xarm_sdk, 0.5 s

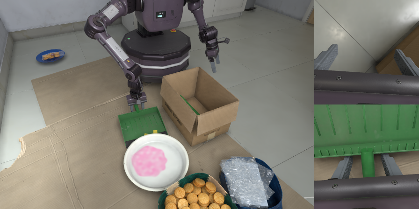R 432 -327 38, 0 0 -100, -11 -99 0, 55. L 464 199 235, 31 22 -93, 66 -75 4, 110. Camera 1271 -589 888, -67 31 -68, 43 90 0
right.set_servo_cartesian([431.9, -326.6, 38.4, 179.9, 0.2, -6.2])
right.set_gripper_position(423)
left.set_servo_cartesian([464.2, 199.1, 234.8, 177.5, -21.9, 42.1])
left.set_gripper_position(850)

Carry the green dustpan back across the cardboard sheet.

right.set_servo_cartesian([432.1, -326.4, 38.8, 180.1, 0.0, -6.1])
right.set_gripper_position(114)
left.set_servo_cartesian([464.2, 199.1, 234.9, 177.5, -21.9, 42.1])
